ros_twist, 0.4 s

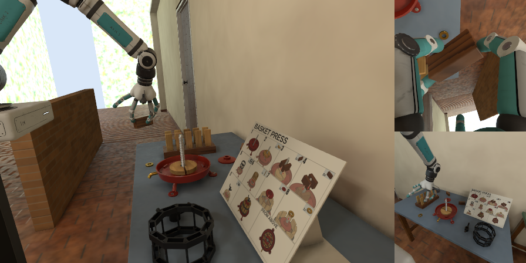R 503 220 285, -22 32 -92, -54 75 39, 158, tips 0 -50 146, 48 -15 147, 69 95 129, -69 95 130, -49 -15 147. Base. Camera 533 -851 470, 19 95 -26, 97 -22 -7

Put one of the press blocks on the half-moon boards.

twist: {linear: {x: 0.159, y: -0.195, z: 0.116}, angular: {x: 0.00, y: 0.00, z: -0.81}}
gripper: {position: 0.158}
thumb: {thumb_x: 0.000, thumb_y: 0.000, thumb_z: 0.000}
index: {index_x: 0.000, index_y: 0.000, index_z: 0.000}
middle: {middle_x: 0.000, middle_y: 0.000, middle_z: 0.000}
ring: {ring_x: 0.000, ring_y: 0.000, ring_z: 0.000}
little: {little_x: 0.000, little_y: 0.000, little_z: 0.000}
cmd_vel: {linear: {x: 0.000, y: 0.000}, angular: {z: 0.000}}
